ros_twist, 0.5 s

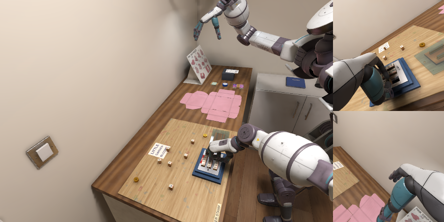R 620 -311 1375, 0 0 -100, 100 0 0, 119, tips 21 -14 152, 30 130 154, 6 130 155. L 556 280 910, 3 -1 -100, -99 17 -3, 4, tips 24 -40 134, 27 -72 137, 9 -56 78. Base. Camera 642 915 1644, 19 -81 -56, -98 -18 -8

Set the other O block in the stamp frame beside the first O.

right_twist: {linear: {x: 0.000, y: 0.000, z: 0.000}, angular: {x: 0.00, y: 0.00, z: 0.00}}
right_gripper: {position: 0.119}
right_thumb: {thumb_x: 0.000, thumb_y: 0.000, thumb_z: 0.000}
right_index: {index_x: 0.000, index_y: 0.000, index_z: 0.000}
right_middle: {middle_x: 0.000, middle_y: 0.000, middle_z: 0.000}
left_twist: {linear: {x: 0.077, y: 0.004, z: 0.045}, angular: {x: 0.00, y: 0.00, z: 0.18}}
left_gripper: {position: 0.012}
left_thumb: {thumb_x: 0.000, thumb_y: 0.008, thumb_z: 0.000}
left_index: {index_x: -0.002, index_y: -0.014, index_z: -0.002}
left_middle: {middle_x: 0.000, middle_y: 0.002, middle_z: 0.014}
cmd_vel: {linear: {x: 0.000, y: 0.000}, angular: {z: 0.000}}
